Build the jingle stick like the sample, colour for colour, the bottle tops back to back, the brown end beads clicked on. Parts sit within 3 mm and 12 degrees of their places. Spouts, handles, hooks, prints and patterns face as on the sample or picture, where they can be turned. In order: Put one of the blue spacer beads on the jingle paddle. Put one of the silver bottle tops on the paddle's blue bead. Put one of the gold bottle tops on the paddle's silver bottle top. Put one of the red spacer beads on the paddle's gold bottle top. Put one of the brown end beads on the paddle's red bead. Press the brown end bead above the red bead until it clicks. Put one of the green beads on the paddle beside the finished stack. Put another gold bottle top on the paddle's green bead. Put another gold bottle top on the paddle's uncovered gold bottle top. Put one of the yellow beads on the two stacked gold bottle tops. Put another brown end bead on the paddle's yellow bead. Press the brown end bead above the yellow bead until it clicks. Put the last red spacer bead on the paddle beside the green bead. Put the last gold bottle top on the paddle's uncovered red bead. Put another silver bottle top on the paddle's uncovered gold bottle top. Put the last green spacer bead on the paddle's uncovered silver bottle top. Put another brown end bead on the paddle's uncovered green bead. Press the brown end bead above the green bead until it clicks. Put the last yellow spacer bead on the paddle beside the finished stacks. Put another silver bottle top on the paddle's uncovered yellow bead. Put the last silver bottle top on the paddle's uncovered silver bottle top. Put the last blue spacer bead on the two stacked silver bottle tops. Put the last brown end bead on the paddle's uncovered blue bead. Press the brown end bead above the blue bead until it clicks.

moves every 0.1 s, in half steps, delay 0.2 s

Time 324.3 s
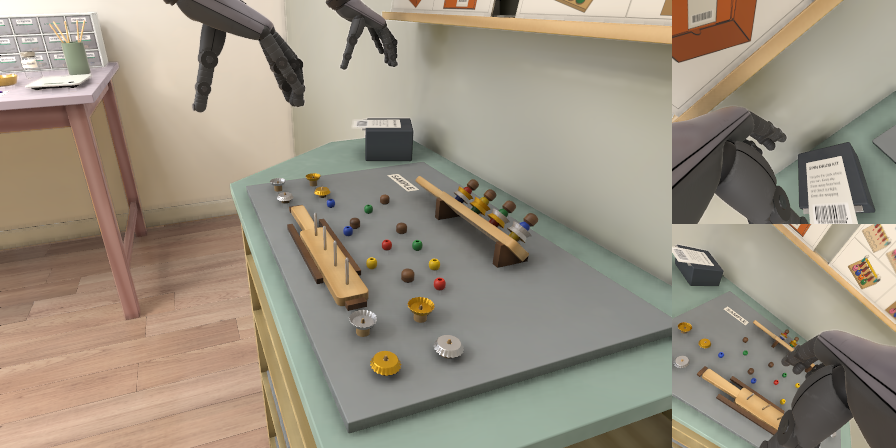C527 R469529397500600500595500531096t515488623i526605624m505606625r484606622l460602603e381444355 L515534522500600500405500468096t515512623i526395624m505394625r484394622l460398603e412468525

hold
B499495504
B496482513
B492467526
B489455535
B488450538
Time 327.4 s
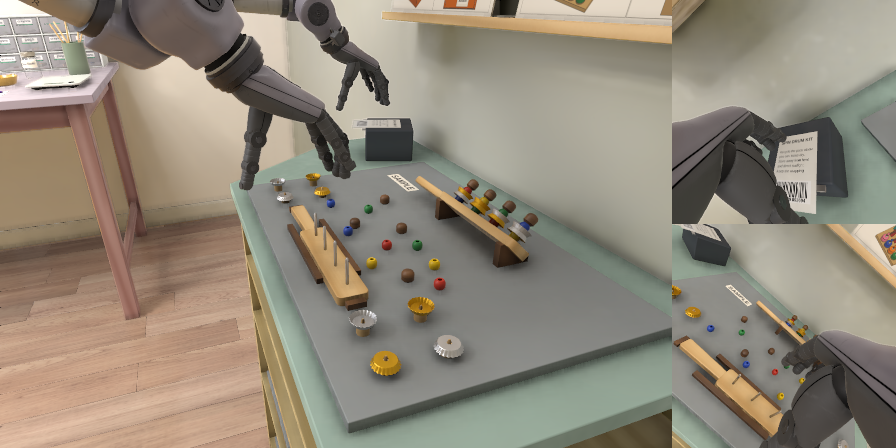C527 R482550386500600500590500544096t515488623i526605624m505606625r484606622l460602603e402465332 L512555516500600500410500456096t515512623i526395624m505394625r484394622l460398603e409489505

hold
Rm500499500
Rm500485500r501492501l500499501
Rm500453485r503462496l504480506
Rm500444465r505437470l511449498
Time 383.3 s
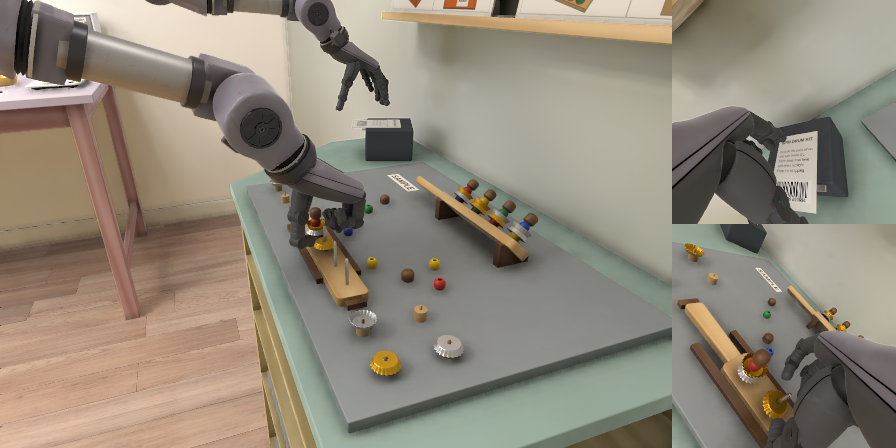C527 R493576391500600500579500562026t515518609i523574610m505543572r489540565l473538558e404492356 L512556516500600500410500456096t515512623i526395624m505394625r484394622l460398603e409489505

R488484608501482502500
R489506616500480500500
R488520614500480500500
R489524613500480500500
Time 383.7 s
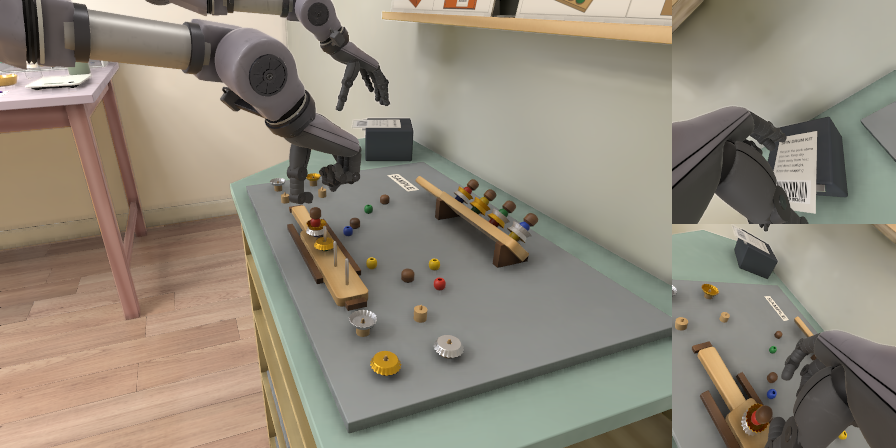C527 R491566406500600500572500569025t515518609i523574610m505543574r489540566l473538559e402495361 L512556516500600500410500456096t515512623i526395624m505394625r484394622l460398603e409489505

R489524613500480500500
R488524611500480500500
R488524614500480500500
R488524614501480502500
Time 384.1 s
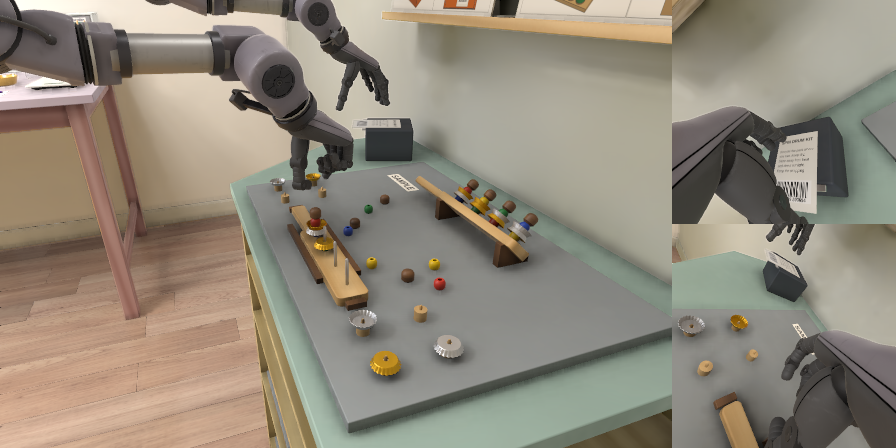C527 R489571429500600499562500579025t515518609i523574610m505543574r489540566l473538559e400506385 L512555516500600500410500456096t515512623i526395624m505394625r484394622l460398603e409489505

R489522603501482502500
R491520590500486500500
R493518568500488500500
R494516542500492500500
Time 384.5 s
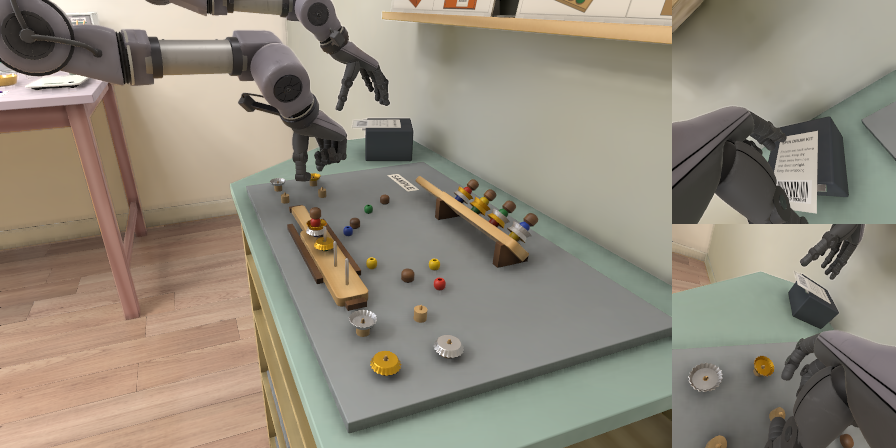C527 R486576452500600500550500586025t515518609i523574610m505543574r489540566l473538559e402509407 L512555516500600500410500456096t515512623i526395624m505394625r484394622l460398603e409489505

R497510518
hold
R501498502502500499500
hold
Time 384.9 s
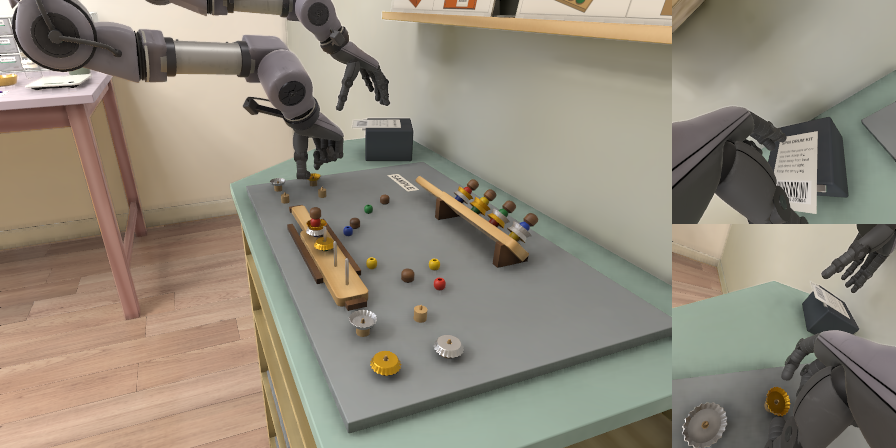C527 R485579462500600500545501589025t515518609i523574610m505543574r489540566l473538559e403508416 L512555516500600500410500456096t515512623i526395624m505394625r484394622l460398603e409489505

hold
R502508499t500503500i500498500
R502514499t500506500i499495500
R501512502
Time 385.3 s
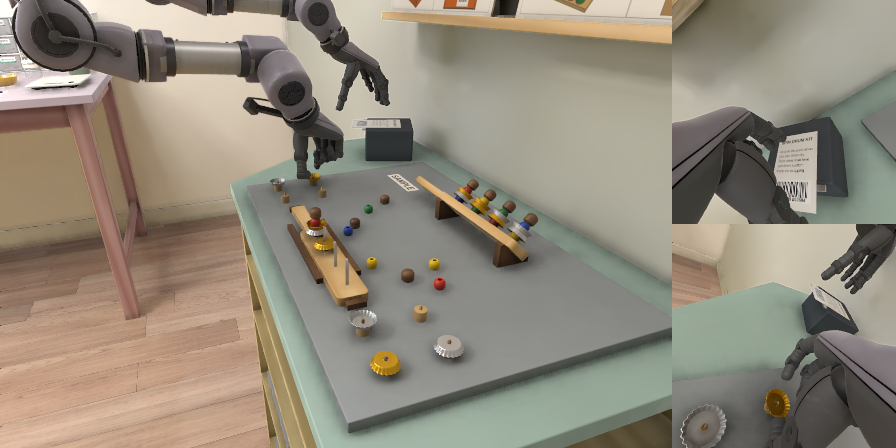C527 R485579463500600500545500589025t515518609i523574610m505543574r489540566l473538559e403508416 L512555516500600500410500456096t515512623i526395624m505394625r484394622l460398603e409489505

Ri499495500
R500500500i499495500
Ri499495500
Rt500501500i499495500
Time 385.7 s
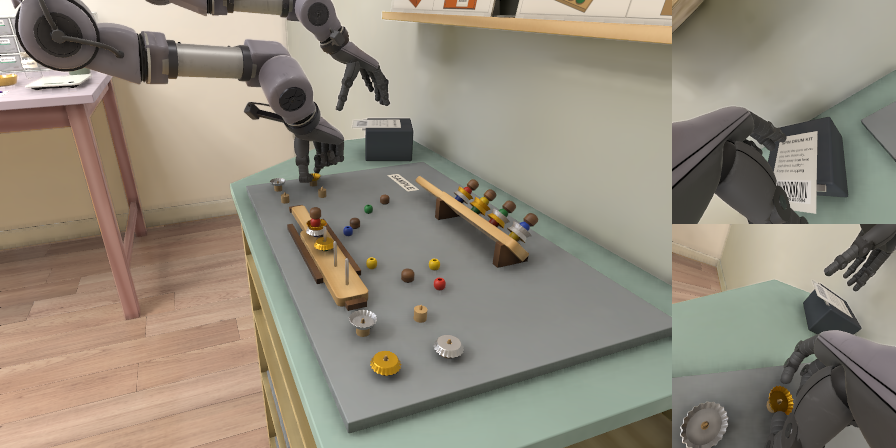C527 R485581463500600500545500589017t515524609i523569610m505543574r489540566l473538559e404508416 L512555516500600500410500456096t515512623i526395624m505394625r484394622l460398603e409489505

Rt500503500i499494500
Rt500499499i500499499
Rt501502499i500497498m500500499r500500499l500500499
Rt501503498m500500497r500500497l500500497
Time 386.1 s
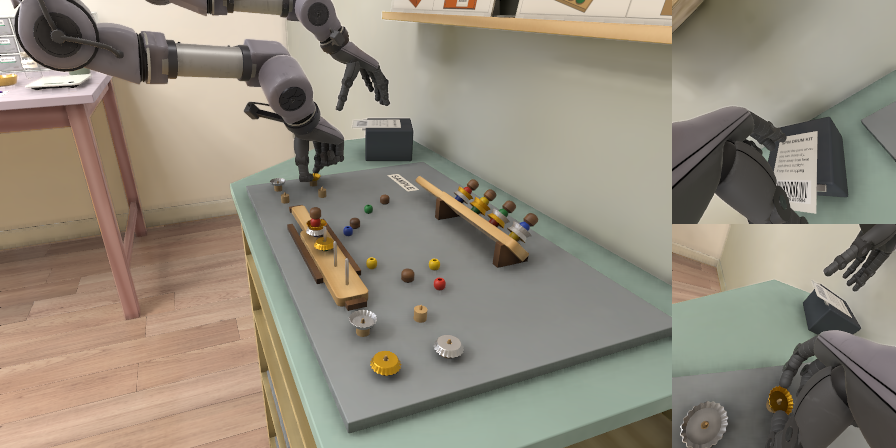C527 R485581463500600500545500589014t515525609i522564610m505543574r489540566l473538559e404508416 L512555516500600500410500456096t515512623i526395624m505394625r484394622l460398603e409489505

Rt501504499i500496499
R500498500t500504499m500500497r500500497
R500494500t500502499i500496499m500500497r500500497l500500498
R500490500m500500497
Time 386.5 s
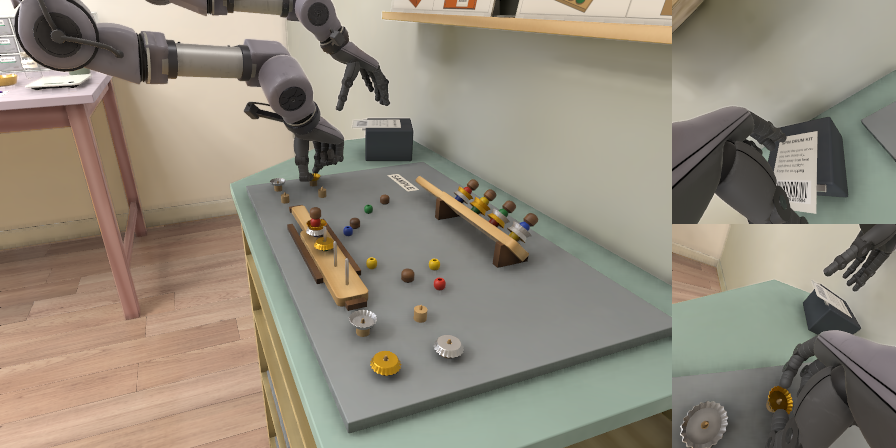C527 R485581463500600500545500589013t516526608i522563609m505543572r489540563l473538557e404508416 L512555516500600500410500456096t515512623i526395624m505394625r484394622l460398603e409489505

R500486497m500500497r500501498l500501498
R502482477500504500500
R505482451500510500500i500497498
R507482420500514500500
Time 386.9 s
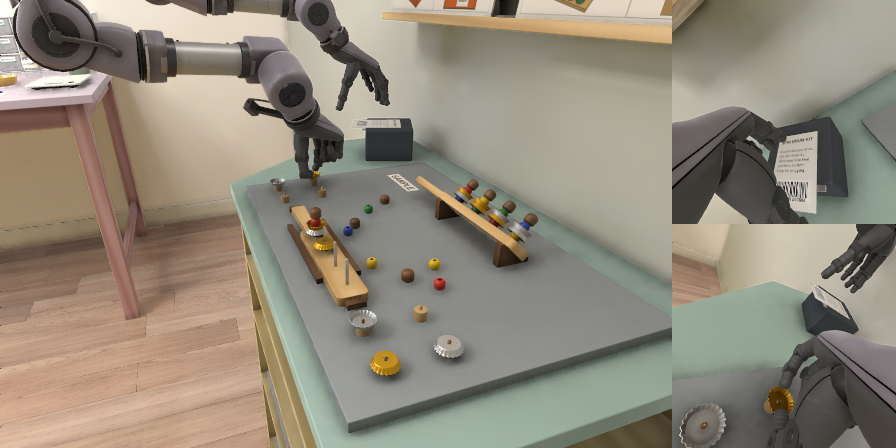C527 R485579462500600500545500589012t515526608i522563610m505543568r489540561l473538555e403508416 L512555516500600500410500456096t515512623i526395624m505394625r484394622l460398603e409489505

R508480403500516500500
R511478394500518500500
R512478392500520500500
R510480390500520500500
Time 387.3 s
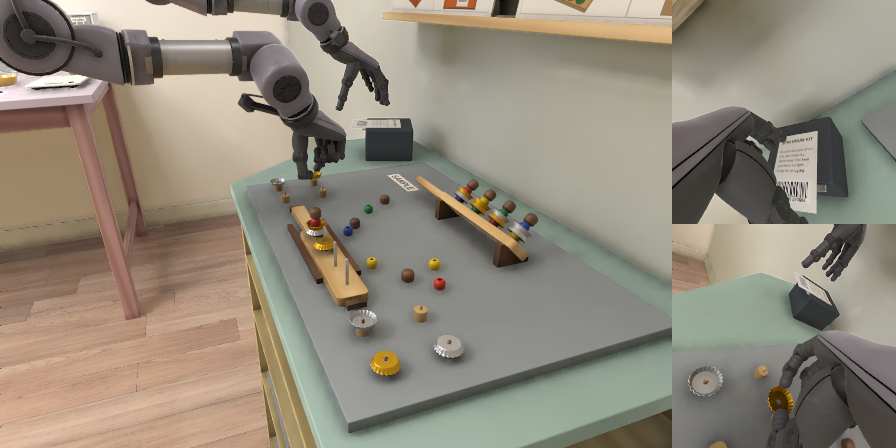C527 R487575448501600500552500585012t515526608i522564610m505543567r488541560l473539554e401509403 L512555516500600500410500456096t515512623i526395624m505394625r484394622l460398603e409489505

R509480391500518500500
R510480390500518500500
R510480393500518500500
R510482390500520500500
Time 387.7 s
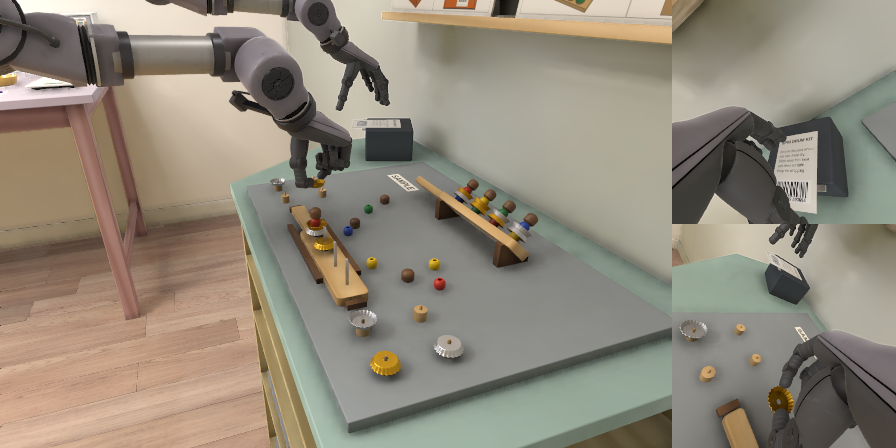C527 R489570426501600500564500577012t515526608i522564610m505543567r488541560l473539554e400505381 L512555516500600500410500456096t515512623i526395624m505394625r484394622l460398603e409489505

R512484392500520500500
R510494401500518500500
R509504416498514501500
R505518445500508500500
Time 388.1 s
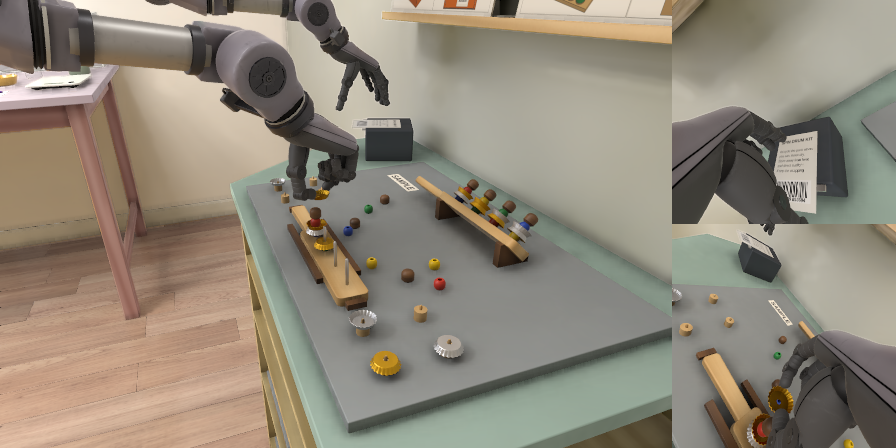C527 R491566404500600500573499568012t515526608i522564610m505543567r488541560l473539554e402494359 L512556516500600500410500456096t515512623i526395624m505394625r484394622l460398603e409489505

R503526470500506500500
R499520490
R499508498
hold
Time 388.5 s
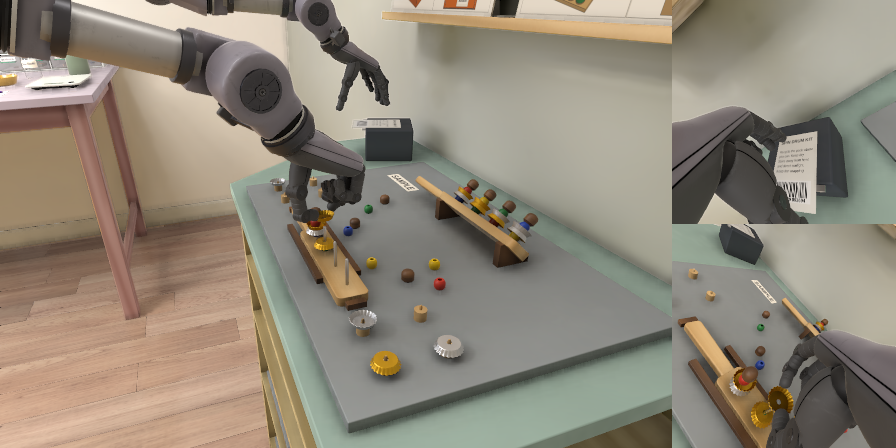C527 R492569391500600500578500562012t515526608i522564610m505543567r488541560l473539554e404488351 L512555516500600500410500456096t515512623i526395624m505394625r484394622l460398603e409489505

hold
R500504500
R500506500
R503508500
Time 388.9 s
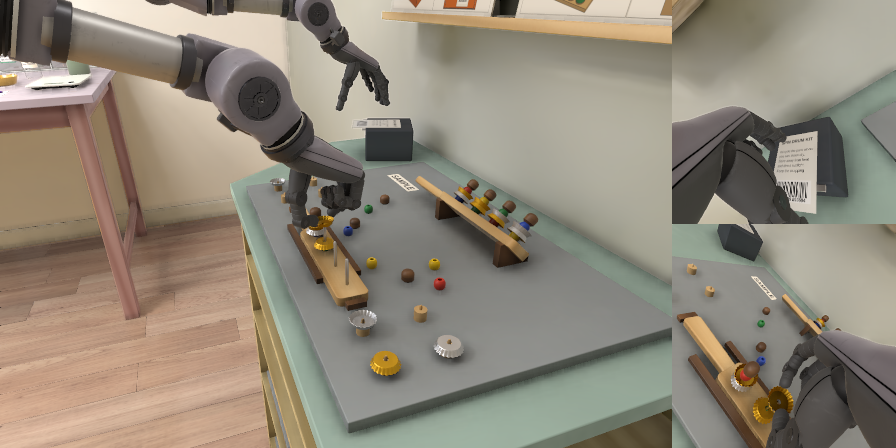C527 R492570391500600500579500562012t515526608i522564610m505543567r488541560l473539554e404488352 L512556516500600500410500456096t515512623i526395624m505394625r484394622l460398603e409489505

R504510502
R503520500
R499526498
R497524500
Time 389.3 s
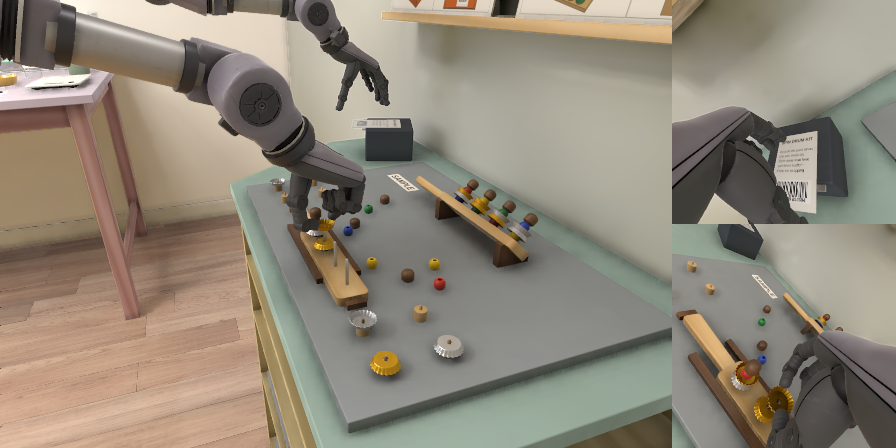C527 R493572391500600500579500562012t515526608i522564610m505543567r488541560l473539554e404490353 L512556516500600500410500456096t515512623i526395624m505394625r484394622l460398603e409489505

R500514500
R500506500
hold
hold
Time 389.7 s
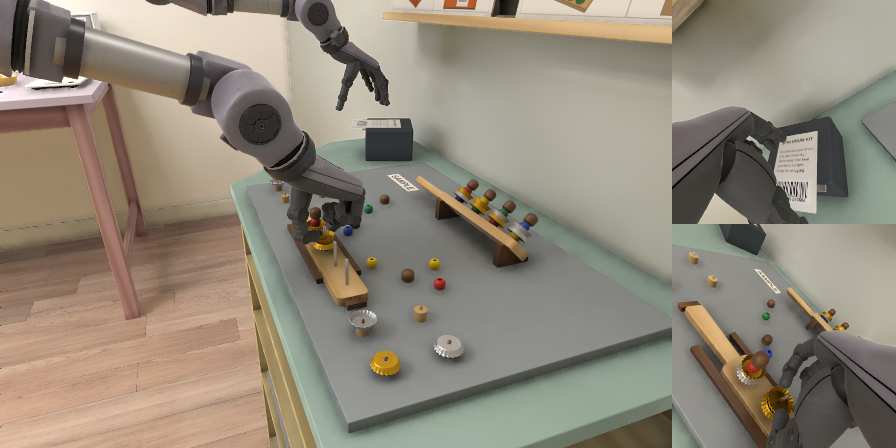C527 R493576391500600500579500562012t515526608i522564610m505543567r488541560l473539554e404492356 L512555516500600500410500456096t515512623i526395624m505394625r484394622l460398603e409489505

hold
R500502500t501500500i500497499m500500501
Rt501500500i500499500m500500501
Rt500499500i500501500m500500499
Rm500500499
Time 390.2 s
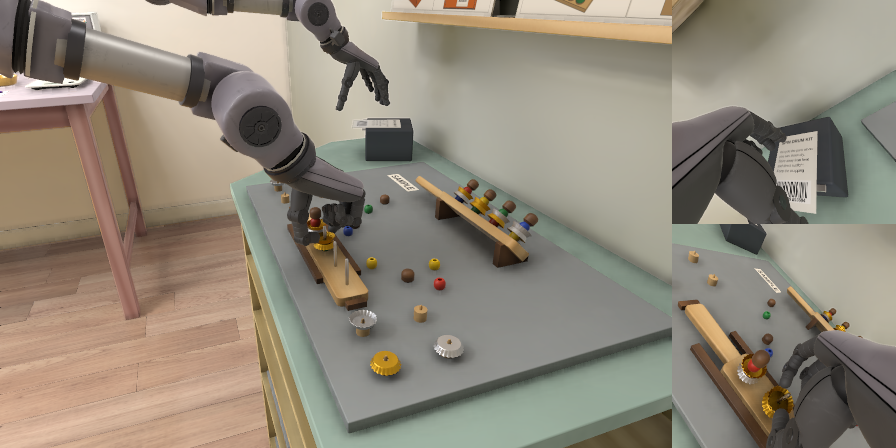C527 R493577391500600500579500562012t515526608i522564610m505543568r488541560l473539554e404492356 L512555516500600500410500456096t515512623i526395624m505394625r484394622l460398603e409489505

Rt499499500i500502500
Rt500497500i501505500m500500503r500500502l500500502
R500490500t500499500i500504500m500500505r500499504l500499504
R500478500499498498500m500500506r500499505
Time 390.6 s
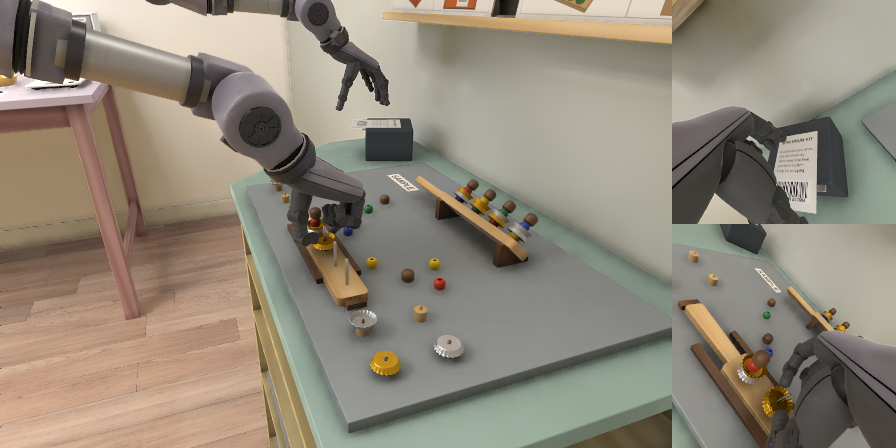C527 R493577391500600500579500562014t515525608i523565610m505543567r488541560l473539554e404492356 L512555516500600500410500456096t515512623i526395624m505394625r484394622l460398603e409489505

R506462498499492498500l500499503
R512452495500486500500r500500502
R519460491500476500500m500500501r500500501l500500501
R523482490500468500500
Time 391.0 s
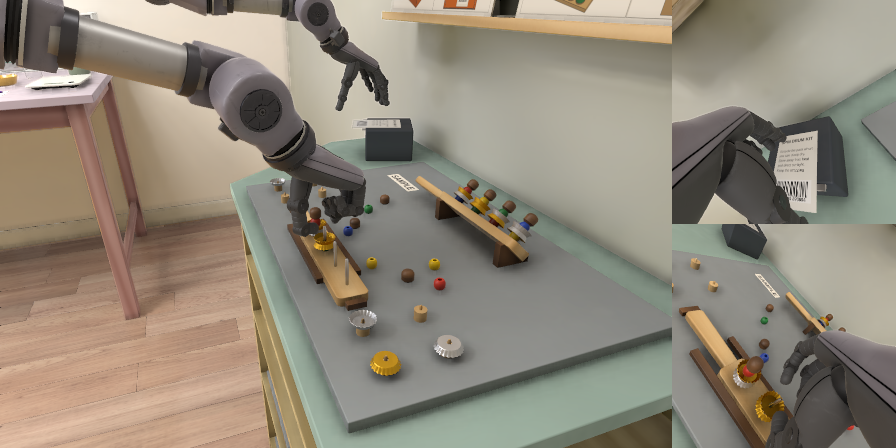C527 R493571390501600500576500564017t515524608i523568610m505543573r489540565l473537558e404490353 L511556516500600500410500456096t515512623i526395624m505394625r484394622l460398603e409489505

R526502490498464501500m500500501
R527512492501464502500
R526518490501464502500
R528522489500464500500
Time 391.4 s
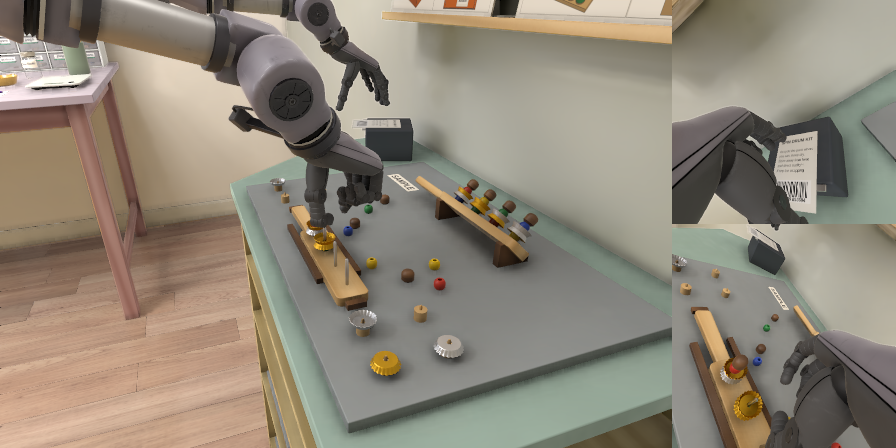C527 R498568388500600499560501580017t515524608i523569610m505543574r489540566l473537559e413485349 L512555516500600500410500456096t515512623i526395624m505394625r484394622l460398603e409489505

R528526489500464500500
R526528490500464500500
R526528490498464501500
R525528489498464501500
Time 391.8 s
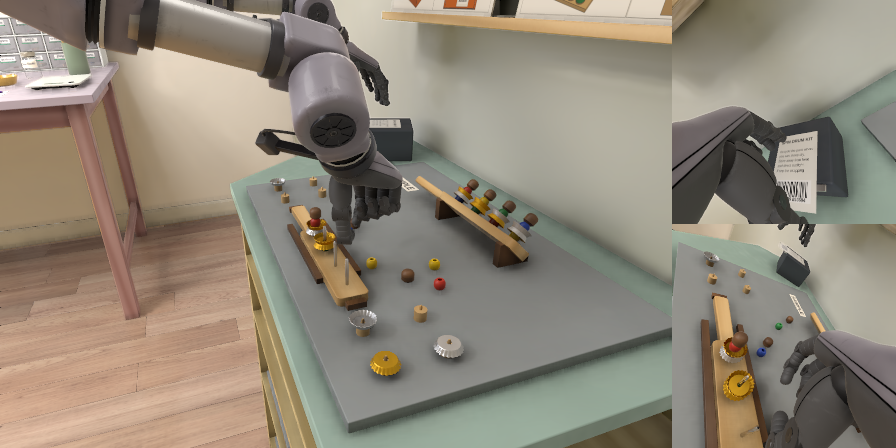C527 R503573386500600500539500592017t515524608i523569610m505543574r489540566l473537559e424487354 L512555516500600500410500456096t515512623i526395624m505394625r484394622l460398603e409489505

R523526493500468500500
R516524494500474500500
R509516498499486498500
hold
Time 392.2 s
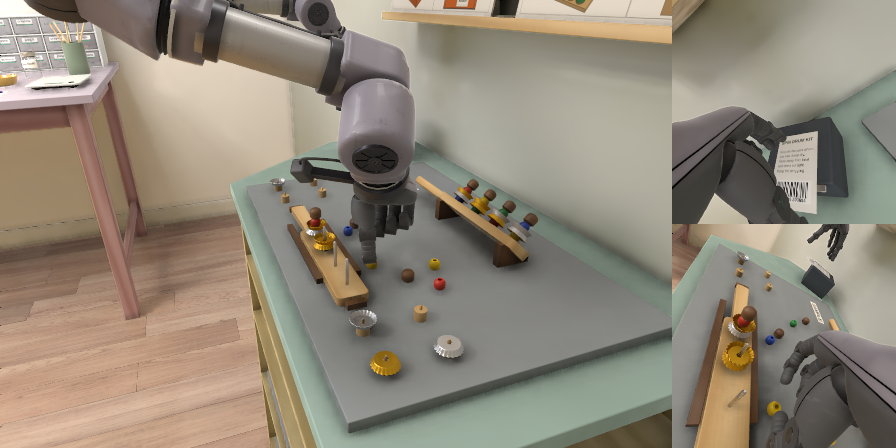C527 R508579385500600500516499599017t515524608i523569610m505543574r489540566l473537559e437490366 L512555516500600500410500456096t515512623i526395624m505394625r484394622l460398603e409489505

hold
R502500499498500501500
hold
R500500500
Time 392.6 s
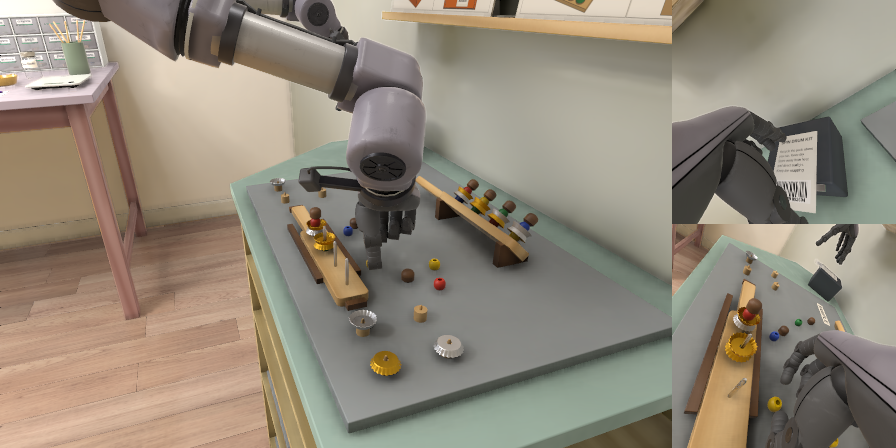C527 R509580384501600500512500599017t515524608i523569610m505543574r489540566l473537559e441490369 L512556516500600500410500456096t515512623i526395624m505394625r484394622l460398603e409489505

R497502500t500502500i500498500
R497512500t500505500i499495500
R501522502
R501524502i499495500
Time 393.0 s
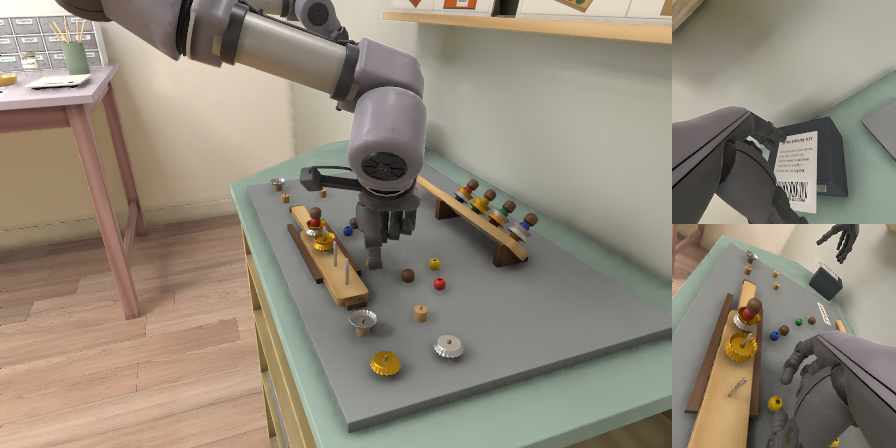C527 R509581384500600499511501599016t515525608i523568610m505543574r489540566l473537559e442490370 L512556516500600500410500456096t515512623i526395624m505394625r484394622l460398603e409489505

R501516502i499495500
R500508500500500500500t500501500i499495500
Rt500502500i499495500
Rt500503500i499495500
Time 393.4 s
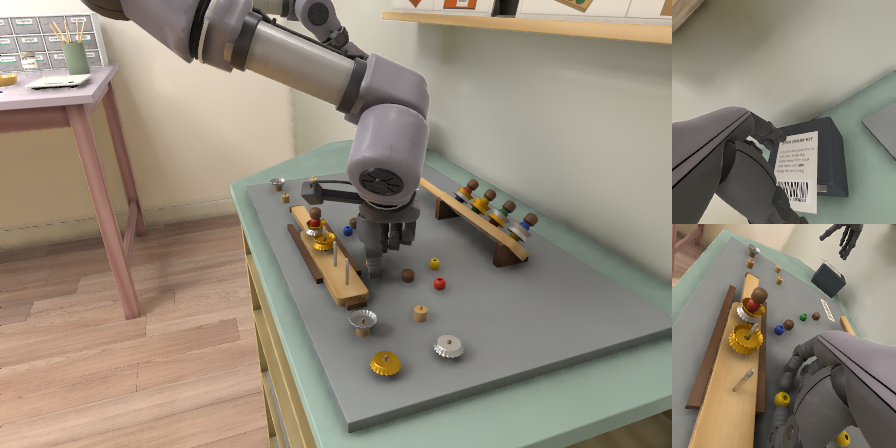C527 R509585384500600500512500599008t515529608i522561610m505543574r489540566l473537559e445490374 L512555516500600500410500456096t515512623i526395624m505394625r484394622l460398603e409489505

Rt500504500i499495500
Rt500499500i500499500
Rt501502499i500498498m500500499
Rt501504498i500496497m500500497r500500497l500500498
